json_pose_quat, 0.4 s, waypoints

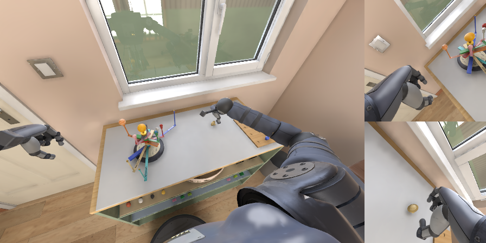R 525 -462 89, -5 -26 -96, 96 -27 2, 30, tips 16 16 108, 16 78 108, 6 43 74, -10 40 66, -22 39 60. L 501 252 270, 2 -1 -100, -94 33 -2, 20, tips 15 -22 125, 15 -72 126, 6 -43 74, -10 -40 66, -21 -39 60. Base. Head -26 46. Camera 123 -35 625, 63 -30 -72, -43 -90 0
{"right": {"position": [0.525, -0.462, 0.089], "rotation": [0.089, 0.791, 0.597, -0.099], "gripper": 0.030, "thumb": [0.016, 0.016, 0.108], "index": [0.016, 0.078, 0.108], "middle": [0.006, 0.043, 0.074], "ring": [-0.010, 0.040, 0.066], "little": [-0.022, 0.039, 0.060]}, "left": {"position": [0.501, 0.252, 0.270], "rotation": [0.005, -0.577, 0.817, -0.010], "gripper": 0.020, "thumb": [0.015, -0.022, 0.125], "index": [0.015, -0.072, 0.126], "middle": [0.006, -0.043, 0.074], "ring": [-0.010, -0.040, 0.066], "little": [-0.021, -0.039, 0.060]}, "base": [0.000, 0.000, 0.000], "head": [-0.449, 0.801]}

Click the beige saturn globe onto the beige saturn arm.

{"right": {"position": [0.538, -0.466, 0.055], "rotation": [0.089, 0.861, 0.481, -0.137], "thumb": [0.016, 0.015, 0.108], "middle": [0.006, 0.043, 0.075], "little": [-0.021, 0.039, 0.060]}, "left": {"ring": [-0.010, -0.040, 0.065]}, "head": [-0.452, 0.801]}
